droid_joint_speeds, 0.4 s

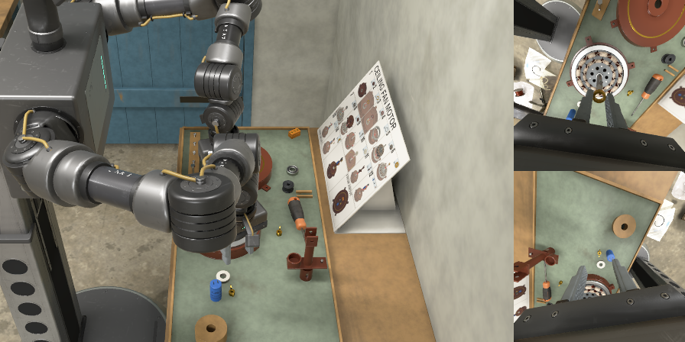R joints 109 38 -115 126 -71 5 55, 435 -254 209, 0 0 -100, -86 -50 0, 46. L joints 106 -5 -108 109 -67 9 -52, 404 -19 199, 0 0 -100, 96 27 0, 23. Torso joints 811. Base. Camera 405 -1148 1294, 5 73 -69, 100 -4 4

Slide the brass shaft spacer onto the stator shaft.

[0.00, 0.00, 0.00, 0.00, 0.00, 0.00, 0.00, 0.58, -0.11, -0.01, -0.08, -0.03, 0.03, -0.12, -0.03, 0.81, 0.000, 0.000, 0.000, 0.000]
